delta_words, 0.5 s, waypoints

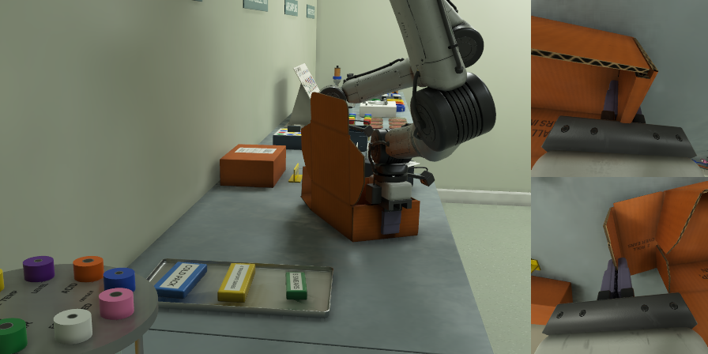R 163 345 1565, -1 100 0, 30 0 -96, 2. L 259 407 1268, 0 100 0, 29 0 -96, 9. Base. Camera 432, 0 23 97, 100 0 0

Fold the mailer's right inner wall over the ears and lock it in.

R right 11 up 50 near 36 tipaway 0 close 2 L left 1 down 8 near 1 tipaway 0 close 9 B500500500
